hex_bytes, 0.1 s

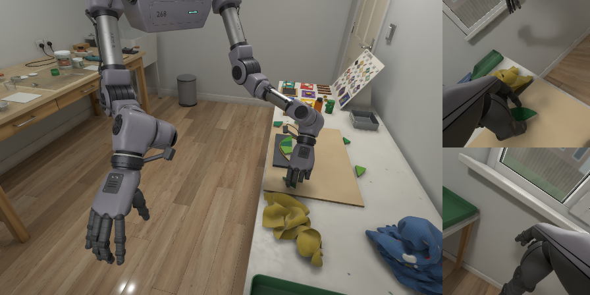R -178 447 349, 7 99 -12, -25 -10 -96, 96, tips 15 -12 123, 26 105 124, 5 106 125, -16 106 122, -40 102 103. L 260 594 700, -1 100 -3, 40 3 92, 15, tips 15 -25 125, 22 -67 126, 5 -44 74, -11 -40 67, -27 -37 60. Base. Camera 620, 1 55 84, 100 -2 0

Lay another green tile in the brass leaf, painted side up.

800800800800800800000800800800800800800800800800800800800800800800800800800800800800FFF8037DA7F37FA8207F38008007F38008007F38008007F2800800800
